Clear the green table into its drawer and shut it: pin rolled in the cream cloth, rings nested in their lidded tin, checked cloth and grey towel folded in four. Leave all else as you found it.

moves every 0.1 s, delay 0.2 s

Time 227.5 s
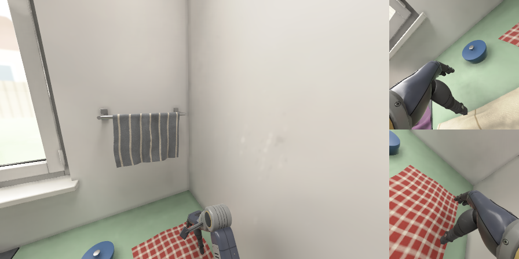C512 R501638362498600504454495588096t516488623i521605624m504606625r488606622l472604602e531644287 L393638309496600508546509411096t515512623i521399626m504393626r488393622l472396602e441644240 E472511

B473477500
B481484500
B490491500
hold
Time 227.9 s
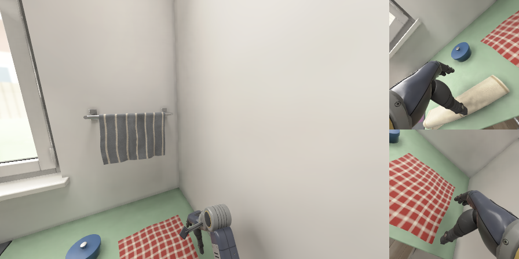C511 R500638362497600504454495588096t516488623i521605624m504606625r488606622l472604602e530644287 L393638309495600508546509411096t515512623i521399626m504393626r488393622l472396602e441644240 E472511

hold
hold
hold
hold
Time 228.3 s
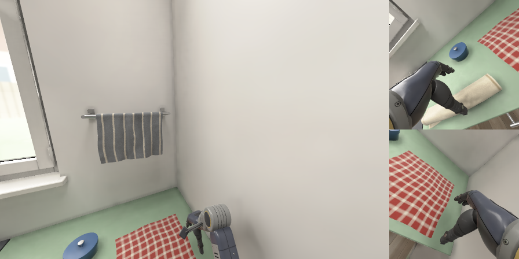C512 R501638362498600504454495588096t516488623i521605624m504606625r488606622l472604602e531643287 L393638309496600507546509411096t515512623i521399626m504393626r488393622l472396602e442643240 E472511

hold
hold
hold
hold
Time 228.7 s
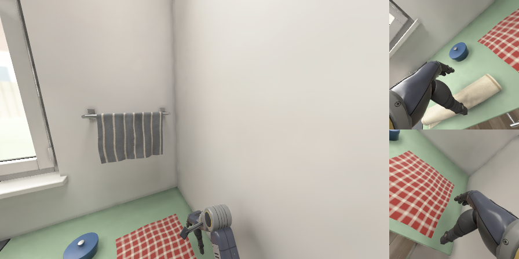C512 R501638362498600505454495588096t516488623i521605624m504606625r488606622l472604602e531644287 L394638309496600508546509411096t515512623i521399626m504393626r488393622l472396602e441644240 E472511

hold
hold
E505512
E517538
E532571
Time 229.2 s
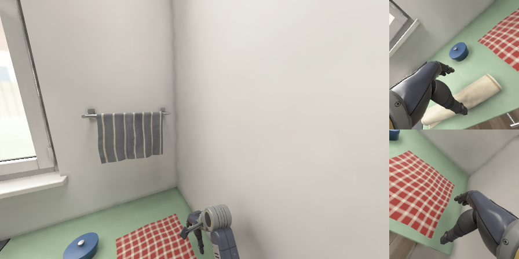C512 R501638362498600504454495588096t516488623i521605624m504606625r488606622l472604602e531644287 L394638309496600508546509411096t515512623i521399626m504393626r488393622l472396602e442644240 E472511

E545601
E552618
E552618
E544601
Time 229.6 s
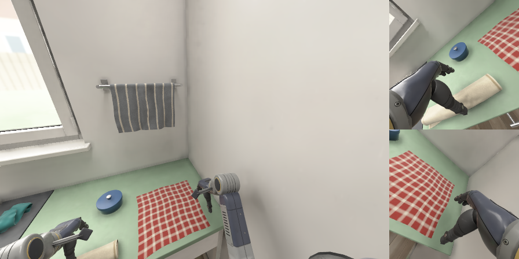C529 R520631361498600505466495594096t516488623i521605624m504606625r488606622l472604602e539636283 L406631323497600508533509406096t515512623i521399626m504393626r488393622l472396602e444636249 E480529

E530568
hold
hold
hold
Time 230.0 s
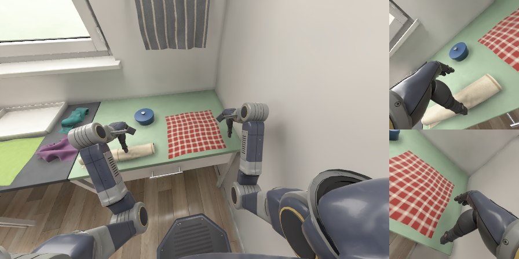C552 R542622360499600505483495598096t516488623i521605624m504606625r488606622l472604602e548628279 L424623342498600509516509402096t515512623i521398626m504393626r488393622l472396602e449628262 E490552

hold
hold
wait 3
R499499495505500501500t499501500i500499500r500499500l500499501 L518498496504500501500t500499501i500497499m500502500r500501500l500501500
R497499490510500502500t500506502i500497501m500499500r500497500l500498501 L535497493508500501500t500497501i500499500m500503500r500503500l500502501
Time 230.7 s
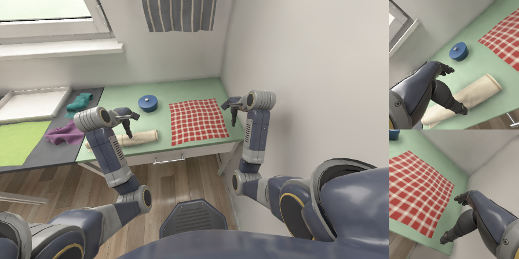C555 R545622359499600505485495599096t516488623i521605624m504606625r488606622l472604602e549627279 L426622344498600509514509401096t515513623i521398625m504393626r488393622l472396602e449627264 E491554

R497499487512500502500t500502501i500499501m500497500 L542497490510500501500
R497498488513500502500t500503501i501500500m500496500r500497500l500499501 L542497491510500501500t500497501i500501500m500503500r500503500l500501501
R496499489513500502500t500504501i500501500m501500500 L542498492510500502500t500495502m500501500
R496500489512500502500t500511502i500497501m500499500r500497500l500499500 L541498493510500501500t500490502i500504501m500502500r500503500l500502501
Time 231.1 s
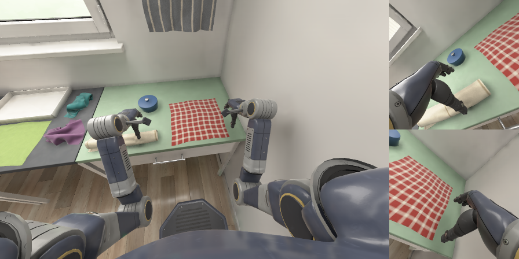C554 R544621356497598519485481597096t515491624i521602626m504604625r488603622l473600604e549631266 L440621342497598520514520403096t515510624i521398625m504396626r488396622l472398603e451631251 E491554

R496500489512500502500t499500500i500499500 L541498493510500501500t500499500i500501500m499500500
R497500488512500502500t500503501i500497501m500497500 L540498492510500501500t500496501i500503501m500502500r500502500l500502501
R497501487512500502500t500507501i500496501m500496500 L538500492511500501500t500503499i500500499m500503500l500499500
R498503487512500502500t500514502i500495501m500496500 L535502492512500502500t500496501i500501500m500501500l500501500
